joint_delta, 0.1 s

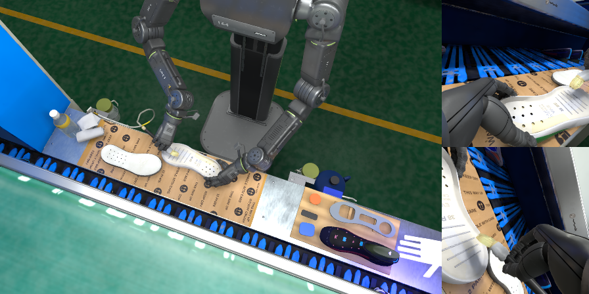R joints 3 33 -46 108 -26 -65 44, 439 -195 96, 23 -39 -89, 97 20 17, 10, tips 15 25 105, 16 49 105, 3 45 105, -11 40 102, -23 42 92. L joints 8 11 -29 67 80 -31 -18, 449 3 26, -14 -75 -65, -98 18 -1, 70, tips 13 2 104, 18 -80 106, 4 -81 105, -10 -81 102, -23 -79 90. Torso joints 853. Base. Camera 781 188 1252, -33 -14 -93, -34 94 -2

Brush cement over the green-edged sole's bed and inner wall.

R498514497514508502491490t495523492i500486494m500494497r501496498l501500499 L502499500496502498500485t499489501i500506501m500504500r500503501l497500500
